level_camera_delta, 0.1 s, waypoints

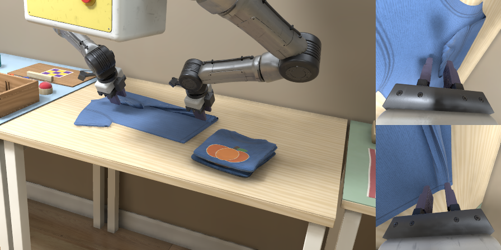R 88 500 1329, 26 84 47, 40 -54 74, 28. L -203 499 1413, 26 84 48, 41 -54 74, 27. Base. Camera 1325, 3 38 92, 100 -8 0

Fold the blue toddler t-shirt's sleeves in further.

R482486470479500512508 L485487474480500512509 B500500500
